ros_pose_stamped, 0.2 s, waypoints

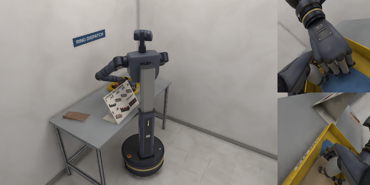R 410 -15 33, 26 -10 -96, -62 74 -24, 28, tips 15 25 124, 21 69 125, 4 69 125, -13 68 122, -28 71 109. L 465 32 35, 12 -21 -97, -63 74 -24, 28, tips 15 -25 124, 21 -68 125, 4 -68 125, -12 -69 122, -27 -71 109. Base. Camera -1640 539 1246, 82 -24 -51, -29 -96 0
right_pose: {position: {x: 0.4105, y: -0.0150, z: 0.0335}, orientation: {x: -0.346, y: 0.928, z: -0.091, w: 0.105}}
right_gripper: {position: 0.0283}
right_thumb: {thumb_x: 0.0149, thumb_y: 0.0253, thumb_z: 0.1243}
right_index: {index_x: 0.0214, index_y: 0.0686, index_z: 0.1253}
right_middle: {middle_x: 0.0041, middle_y: 0.0687, middle_z: 0.1255}
right_ring: {ring_x: -0.0126, ring_y: 0.0683, ring_z: 0.1220}
right_little: {little_x: -0.0277, little_y: 0.0707, little_z: 0.1090}
left_pose: {position: {x: 0.4646, y: 0.0322, z: 0.0345}, orientation: {x: -0.340, y: 0.933, z: -0.120, w: 0.022}}
left_gripper: {position: 0.0283}
left_thumb: {thumb_x: 0.0153, thumb_y: -0.0250, thumb_z: 0.1239}
left_index: {index_x: 0.0207, index_y: -0.0682, index_z: 0.1251}
left_middle: {middle_x: 0.0037, middle_y: -0.0685, middle_z: 0.1251}
left_ring: {ring_x: -0.0125, ring_y: -0.0689, ring_z: 0.1219}
left_little: {little_x: -0.0275, little_y: -0.0709, little_z: 0.1089}
base: {forward: 0.0000, left: 0.0000, turn_left: 0.000}

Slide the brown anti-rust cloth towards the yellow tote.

right_pose: {position: {x: 0.4022, y: -0.0050, z: 0.0613}, orientation: {x: -0.349, y: 0.927, z: -0.084, w: 0.105}}
right_gripper: {position: 0.0280}
right_thumb: {thumb_x: 0.0153, thumb_y: 0.0245, thumb_z: 0.1247}
right_index: {index_x: 0.0215, index_y: 0.0691, index_z: 0.1257}
right_middle: {middle_x: 0.0039, middle_y: 0.0696, middle_z: 0.1259}
right_ring: {ring_x: -0.0126, ring_y: 0.0685, ring_z: 0.1221}
right_little: {little_x: -0.0276, little_y: 0.0708, little_z: 0.1089}
left_pose: {position: {x: 0.4568, y: 0.0417, z: 0.0628}, orientation: {x: -0.340, y: 0.933, z: -0.120, w: 0.022}}
left_gripper: {position: 0.0286}
left_thumb: {thumb_x: 0.0150, thumb_y: -0.0241, thumb_z: 0.1246}
left_index: {index_x: 0.0211, index_y: -0.0689, index_z: 0.1247}
left_middle: {middle_x: 0.0037, middle_y: -0.0684, middle_z: 0.1250}
left_ring: {ring_x: -0.0125, ring_y: -0.0690, ring_z: 0.1219}
left_little: {little_x: -0.0274, little_y: -0.0710, little_z: 0.1089}
